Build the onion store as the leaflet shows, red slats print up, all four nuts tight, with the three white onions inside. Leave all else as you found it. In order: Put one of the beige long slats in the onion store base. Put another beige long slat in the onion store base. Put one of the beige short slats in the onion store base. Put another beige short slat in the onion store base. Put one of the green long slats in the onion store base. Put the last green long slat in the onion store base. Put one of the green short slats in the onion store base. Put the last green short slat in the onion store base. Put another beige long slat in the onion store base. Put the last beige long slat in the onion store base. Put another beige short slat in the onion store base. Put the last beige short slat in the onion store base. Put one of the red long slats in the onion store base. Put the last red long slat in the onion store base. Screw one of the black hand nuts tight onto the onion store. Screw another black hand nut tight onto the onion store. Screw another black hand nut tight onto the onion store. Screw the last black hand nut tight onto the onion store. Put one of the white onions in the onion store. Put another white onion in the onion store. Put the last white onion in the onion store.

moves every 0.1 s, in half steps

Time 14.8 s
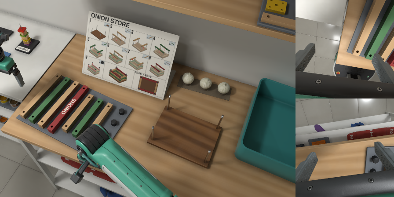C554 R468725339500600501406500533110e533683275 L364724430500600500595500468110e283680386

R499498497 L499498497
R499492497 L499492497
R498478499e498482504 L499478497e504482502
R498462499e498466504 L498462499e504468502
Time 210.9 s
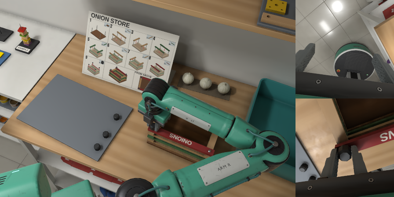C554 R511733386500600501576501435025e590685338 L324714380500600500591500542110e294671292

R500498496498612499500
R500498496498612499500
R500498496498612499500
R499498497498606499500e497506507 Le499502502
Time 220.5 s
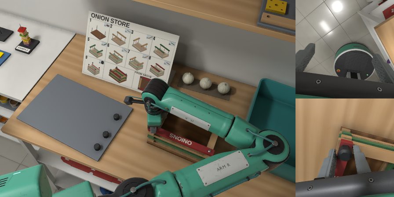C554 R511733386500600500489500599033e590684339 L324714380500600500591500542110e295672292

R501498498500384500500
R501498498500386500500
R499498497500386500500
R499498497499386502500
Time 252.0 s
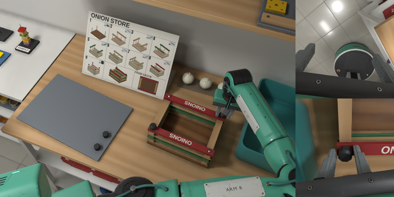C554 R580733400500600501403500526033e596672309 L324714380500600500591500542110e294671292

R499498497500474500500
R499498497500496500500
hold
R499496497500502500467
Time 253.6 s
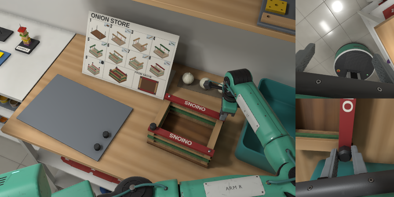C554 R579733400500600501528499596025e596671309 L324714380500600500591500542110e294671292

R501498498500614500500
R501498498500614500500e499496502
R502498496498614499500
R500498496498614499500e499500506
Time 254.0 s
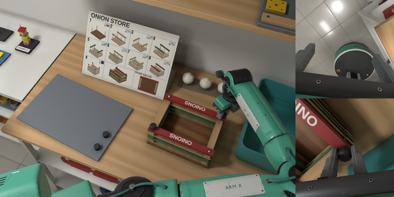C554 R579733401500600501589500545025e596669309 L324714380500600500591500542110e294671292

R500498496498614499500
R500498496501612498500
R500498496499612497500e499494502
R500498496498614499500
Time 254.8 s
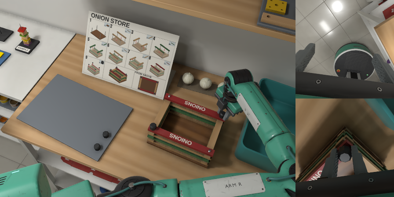C554 R580733400500600501540501408025e595666309 L324714380500600500591500542110e294671292

R497500497498614499500e498496510
R497500497498614499500
R499500497498614499500
R499500497498612499500e498496508
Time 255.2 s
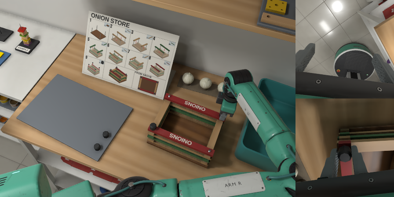C554 R580733400500600501460501408025e595664309 L324714380500600500591500542110e294671292

R499500497498612499500
R499500497497606501500
R499500497497568501500
R499500497500526500500
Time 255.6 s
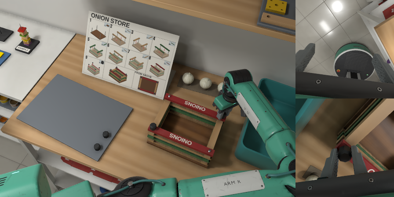C554 R580733400500600501411501454025e594662310 L324714379500600500591500542110e294671292

R499500497500504500500
hold
R499500497500498500510
R499500497500490500508
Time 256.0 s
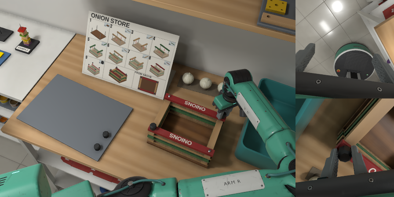C554 R580733400501600501410501456028e594662310 L324714380500600500591500542110e294671292

R498500499500474500500e503512503
R498496499500440500500
R499496497500408500500
R499496497500390500500e502510501
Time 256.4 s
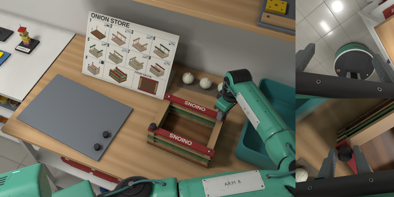C554 R580733400501600500434501425033e595664310 L324714380500600500591500542110e294671292

R499496497499388502500
R499498497499388502500
R499498497502386501500e503510499
R499498497502386501500
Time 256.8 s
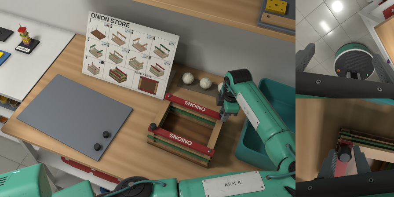C554 R580733400500600500509500400033e595666310 L324714380500600500591500542110e294671292

R499496497502388501500
R499498497500388500500e502514505
R499498497500386500500
R499498497500386500500
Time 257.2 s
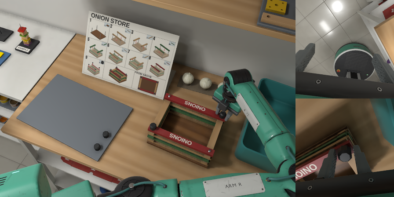C554 R579733400500600500579500439033e596668310 L324714380500600500591500542110e294671292

R499496497502388501500
R499496497502388501500e501510503
R499496497500388500500
R499498497500386500500
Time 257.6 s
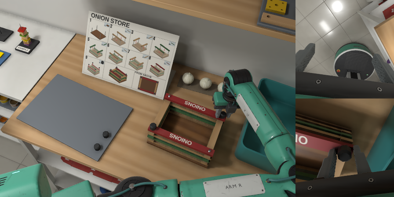C554 R580733400500600500599500515033e596669309 L324714379500600500591500542110e294671292

R499498497500386500500e501510507
R499498497499388502500
R498496499501388503500
R499498497502388501500e500508504
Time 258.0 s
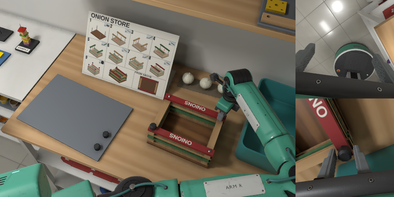C554 R580733400500600500565500576033e596670310 L324714380500600500591500542110e294671292

R499496497500386500500
R499496497500386500500
R499498497500386500500e501508503
R499498497502388501500
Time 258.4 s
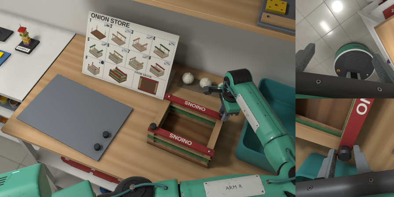C554 R580733400500600500479500598033e596671309 L324714380500600500591500542110e294671292

R499498497500388500500
R499498497500388500500e501508503
R499498497500386500500
R499496497499386502500
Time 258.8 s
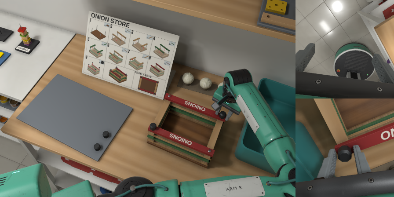C554 R580733400500600501415500552033e596672309 L324714380500600500591500542110e294671292

R499496497500394500500
R499498497500434500500
R499498497500474500500
hold
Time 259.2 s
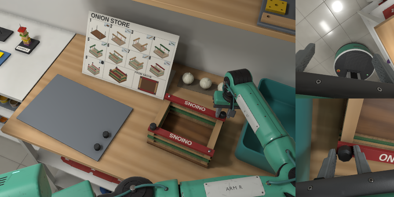C554 R580733400500600500400500504033e596672309 L324714380500600500591500542110e294671292

hold
R499498497500500500467
hold
hold
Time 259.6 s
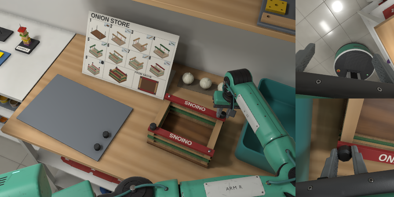C554 R580733400500600500400500504025e596672309 L324714380500600500591500542110e294671292

hold
R499498497500508500500e501508503
R499498497501546498500e501508503
R499498497501588498500
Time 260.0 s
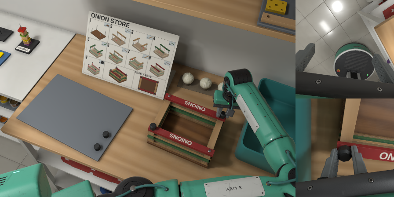C554 R580733400500600500401500517025e596673309 L324714380500600500591500542110e294671292

R499498497501610498500
R499498497501616498500e499494502
R499498497501616498500
R499498497499614497500
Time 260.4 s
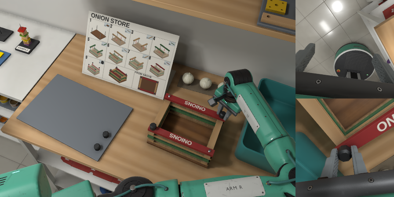C554 R580733400500600501444499583025e596671309 L324714380500600500591500542110e294671292

R499498497498614499500e499500506
R499498497498616499500
R499498497498616499500
R499498497498614499500e499496506
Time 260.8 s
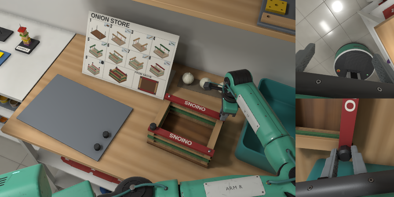C554 R580733400500600501523499597025e596670309 L324714379500600500591500542110e294671292

R499498497498614499500
R499498497498616499500
R499498497498616499500e499498506
R499498497498616499500
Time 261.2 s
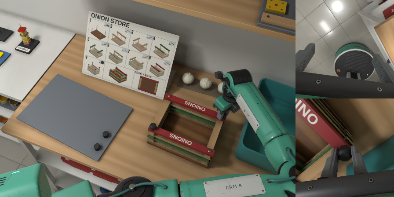C554 R580733400500600501582499557025e596669309 L324714379500600500591500542110e294671292

R499498497500614500500
R499498497500614500500e498494504
R499498497500616500500
R499498497500616500500e499500506
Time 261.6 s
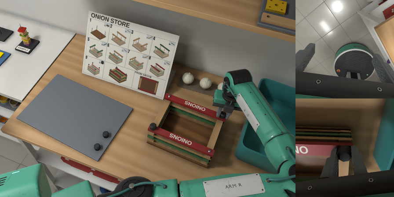C554 R579733400500600500595500469025e596668309 L324714379500600500591500542110e294671292

R499498497500616500500
R499498497500614500500
R501498498498616499500e498494504
R501498498498616499500
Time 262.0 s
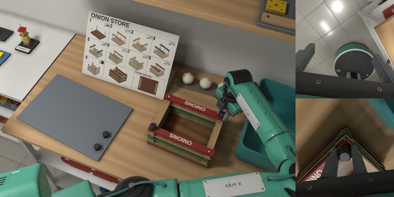C554 R579733400500600501542501409025e595666309 L324714380500600500591500542110e294671292

R501500498499616497500
R501500498499616497500e499496506
R499500497500618500500
R499500497500618500500
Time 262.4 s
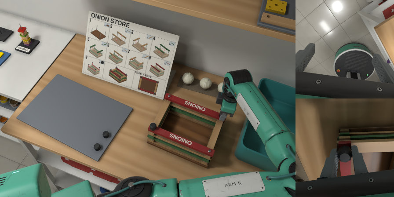C554 R580733400500600501462501408026e595665310 L324714380500600500591500541110e294671292

R499498497498618499500e498492505
R499498497500610500500
R499498497500572500500
R499498497500532500500
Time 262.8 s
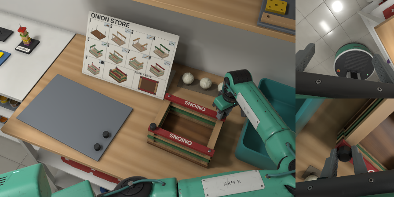C554 R580733400500600501411501454026e595663310 L324714380500600500591500542110e294671292

hold
hold
R499498497500502500511
hold
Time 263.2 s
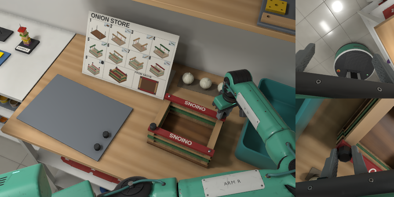C554 R580733400500600500410500457035e594663310 L324714380500600500591500542110e294671292

hold
R499498497
R499494497
R499480497
R496464498500496500500e502504496
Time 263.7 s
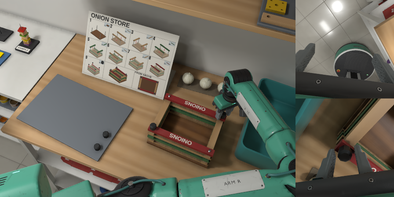C554 R580732400500600500410500457036e594662310 L324714380500600500591500542110e294671292

R481454498500482500500e502508501
R461452500500462500500
R436464501500438500500
R417480504500418500500
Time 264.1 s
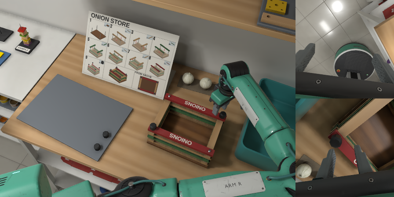C554 R572724401500600500424500435036e595664311 L324714379500600500591500542110e294671292

R407490506500408500500
R405492505500406500500e500530544
R406492503499406502500e498538552
R406492503499404502500
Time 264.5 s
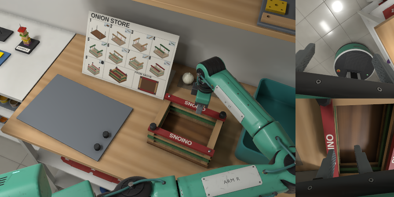C554 R553722402501600500481500402036e594669319 L324714380500600500591500542110e294671292

R405492505502404501500
R405494505502406501500
R405494505499406502500
R406494503499406502500
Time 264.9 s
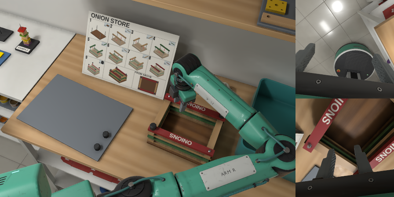C554 R536721404501600501540500408036e592676333 L324714380500600500591500542110e294671292

R404496502500406500500
R405500501500406500500
R407506497500404500500
R407510493499404502500
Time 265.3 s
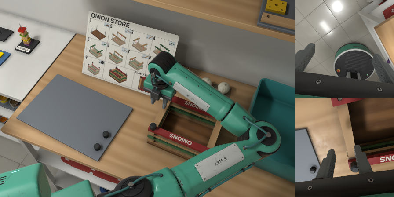C554 R513722404501600500593499463036e585686349 L324714380500600500591500542110e294671292

R406514490501406503500
R406520488501406503500
R407526482500406500500e444542569
R409532478500406500500e439538567
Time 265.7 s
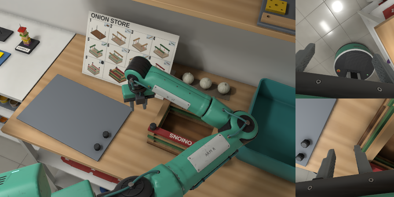C554 R496725403500600500598500522036e574695363 L324714380500600500591500542110e294671292

R408540476500406500500
R410546472499406502500
R412552466499406502500
R413558465499408502500
